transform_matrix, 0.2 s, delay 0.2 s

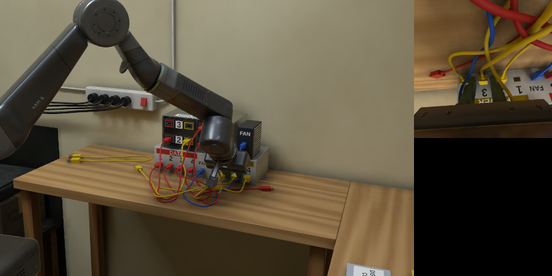R 543 -512 32, 72 -12 -69, 16 99 0, 26. Camera -706 -683 494, 94 19 -27, 20 -98 2
matrix: -0.678 0.163 0.716 0.543 0.115 0.987 -0.115 -0.512 -0.726 0.004 -0.688 0.032; gripper: 0.026

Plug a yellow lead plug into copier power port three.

matrix: -0.686 0.154 0.711 0.545 0.109 0.988 -0.109 -0.512 -0.719 0.002 -0.695 0.031; gripper: 0.000
